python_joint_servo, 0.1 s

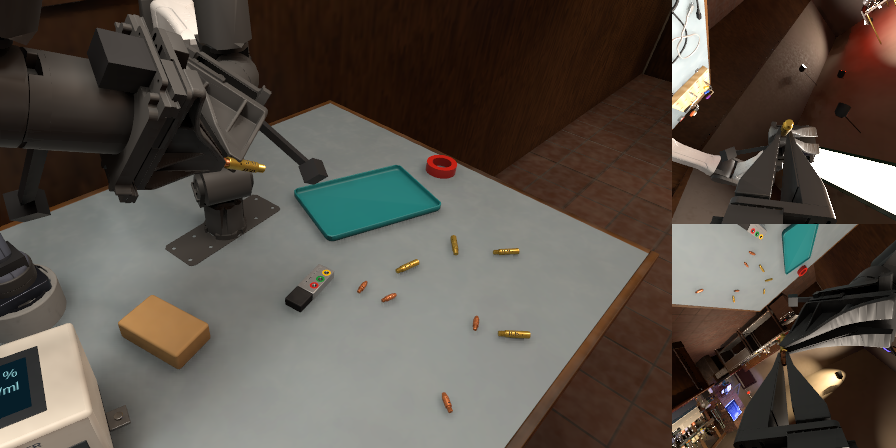R joints 51 3 84 27 66 15, 290 110 308, 21 90 -38, -84 36 40, 6. L joints 24 -63 154 -11 61 -54, 287 139 296, 58 -80 15, 34 40 85, 9. Camera 584 -111 527, -46 64 -62, 79 62 5
right.servo_j([0.890, 0.053, 1.474, 0.470, 1.151, 0.260])
right.gripper.move(0.006)
left.servo_j([0.427, -1.092, 2.685, -0.189, 1.060, -0.947])
left.gripper.move(0.009)

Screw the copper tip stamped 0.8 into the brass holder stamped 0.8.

right.servo_j([0.870, 0.062, 1.474, 0.492, 1.185, 0.669])
right.gripper.move(0.002)
left.servo_j([0.427, -1.092, 2.684, -0.190, 1.065, -0.947])
left.gripper.move(0.004)
